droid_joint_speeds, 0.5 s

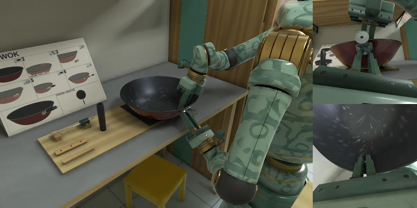R joints 63 -9 -75 99 86 -129 -35, 375 145 87, 25 18 -95, -10 -97 -21, 9. L joints 9 39 -69 98 27 94 -91, 356 152 58, 80 -22 56, -8 -96 -26, 17. Torso joints 286. Base. Camera 24 830 537, 49 -71 -50, -82 -57 1

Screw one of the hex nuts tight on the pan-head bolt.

[0.00, 0.00, 0.00, 0.00, 0.00, 0.00, 0.00, 0.95, 0.23, 0.03, -0.33, -0.01, 0.07, 0.24, 1.06, 1.00, 0.001, 0.000, 0.000, 0.000]
